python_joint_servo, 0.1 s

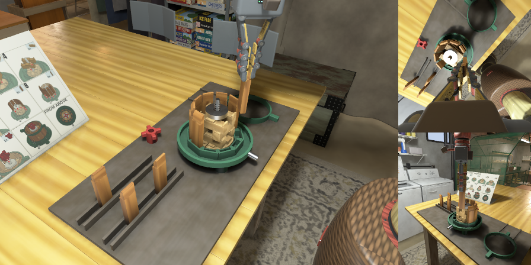R joints -3 -10 23 99 1 66 45, 486 24 268, 1 1 -100, -68 -73 -1, 9. Torso joints 276. Camera 196 548 558, 49 -60 -63, -76 -64 2
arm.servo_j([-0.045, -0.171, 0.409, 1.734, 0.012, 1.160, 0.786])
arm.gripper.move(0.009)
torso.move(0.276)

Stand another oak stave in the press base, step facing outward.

arm.servo_j([-0.024, -0.157, 0.452, 1.770, 0.004, 1.072, 0.847])
arm.gripper.move(0.000)
